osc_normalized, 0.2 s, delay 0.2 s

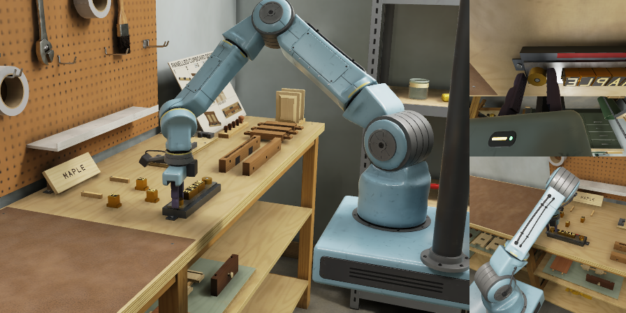R 563 18 38, -1 0 -100, 20 -98 -1, 35. Base. Camera -49 1279 551, 33 -90 -28, -94 -35 1

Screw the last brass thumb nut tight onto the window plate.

[-0.007, 0.018, 0.000, 0.000, 0.000, -0.023, 0.60, 0.000, 0.000, 0.000]
